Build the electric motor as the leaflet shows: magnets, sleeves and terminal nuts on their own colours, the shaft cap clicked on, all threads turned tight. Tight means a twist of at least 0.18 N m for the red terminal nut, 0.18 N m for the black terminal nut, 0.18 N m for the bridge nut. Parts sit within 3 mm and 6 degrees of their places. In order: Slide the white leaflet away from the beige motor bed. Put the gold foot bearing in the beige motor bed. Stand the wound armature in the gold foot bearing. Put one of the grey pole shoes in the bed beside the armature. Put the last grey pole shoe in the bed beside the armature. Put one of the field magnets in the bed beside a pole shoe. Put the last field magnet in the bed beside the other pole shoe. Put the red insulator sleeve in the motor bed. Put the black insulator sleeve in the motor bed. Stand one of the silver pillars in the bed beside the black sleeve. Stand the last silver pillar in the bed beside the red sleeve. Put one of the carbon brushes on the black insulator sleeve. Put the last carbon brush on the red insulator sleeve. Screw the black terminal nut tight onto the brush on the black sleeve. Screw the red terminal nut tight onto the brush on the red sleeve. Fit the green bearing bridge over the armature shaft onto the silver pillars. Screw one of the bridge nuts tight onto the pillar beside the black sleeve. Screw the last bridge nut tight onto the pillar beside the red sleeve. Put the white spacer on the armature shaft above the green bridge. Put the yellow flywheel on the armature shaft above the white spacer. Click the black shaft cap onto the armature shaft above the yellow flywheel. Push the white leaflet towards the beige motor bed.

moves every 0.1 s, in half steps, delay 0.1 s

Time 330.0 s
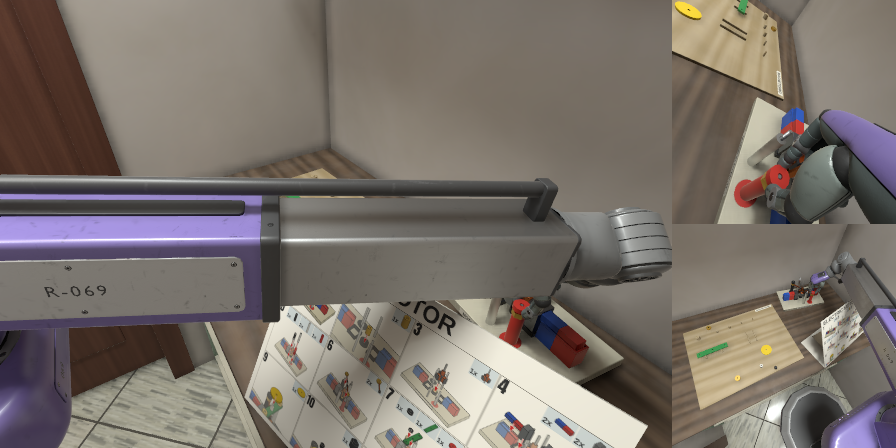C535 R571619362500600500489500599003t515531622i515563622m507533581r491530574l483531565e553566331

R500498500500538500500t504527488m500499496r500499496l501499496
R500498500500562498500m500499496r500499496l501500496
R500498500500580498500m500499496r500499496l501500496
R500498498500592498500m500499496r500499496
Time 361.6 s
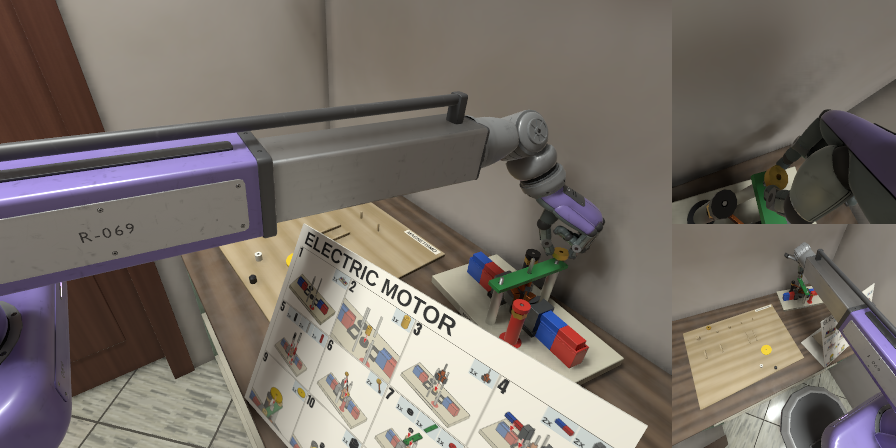C535 R595611383502600500592498460004t515529622i516563622m507532570r492529564l483531557e544559380

R498510498
R498510498
hold
hold
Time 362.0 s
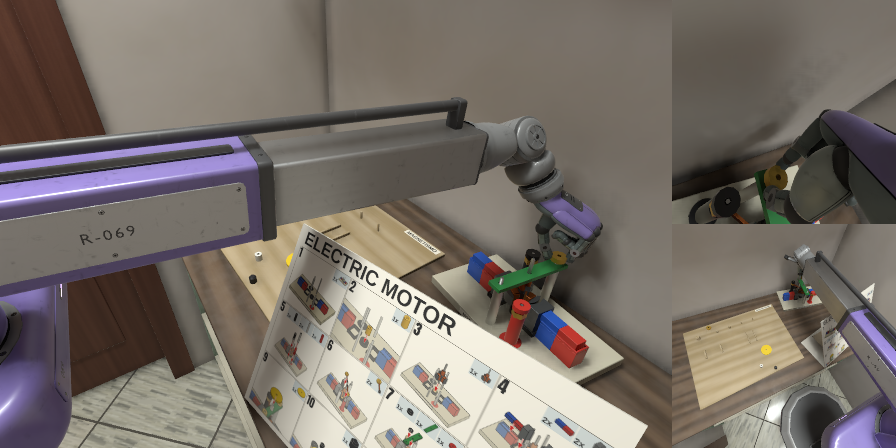C535 R595613383502600500592498460004t515529622i516562622m507532570r492529564l483531557e544561380

Ri501489497
Rt501508498i501495499r500500499
Rt500499500i500499500r500500499
Ri501500500r499500500
Rt500499500i499500500r499500500
Ri500501500r500500499
R496498499t500499500r500500499
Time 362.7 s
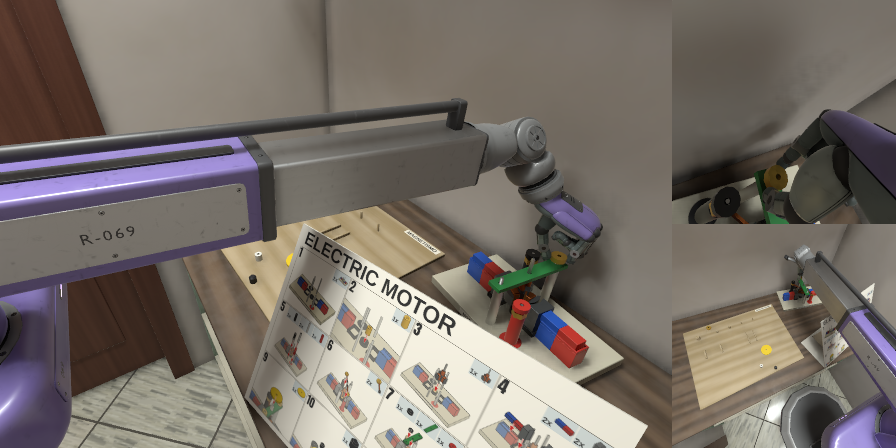C535 R595613383502600500592498460007t515527622i516564623m507532570r492529564l483531557e544561380

R478498496502500502500t500495500i500506501m500500502r500500501l500500501
R458498494t500492499i499509500m500500506r500500503l500499505
R450498496t500495500i499508500m500500508r499501509l500500509
R455498503500500502500t500499500i499503500m500502508l500500506
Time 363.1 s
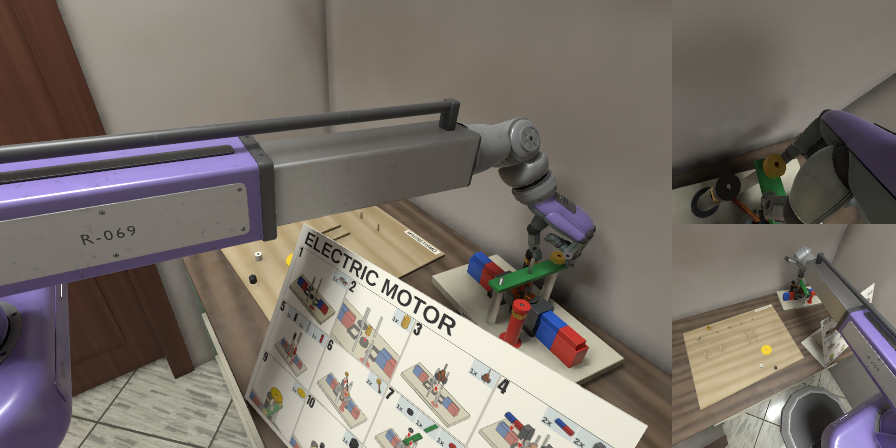C535 R590613383501600500592499460017t515521622i515575623m507532574r492529567l482530559e541561379

R466498516i500499499m500502506l501500505
R476498528i501496499r500501503l501500504
R491498537i502494499m499501503r500501503l500500504
R507498540i502494500m499501503r500501503
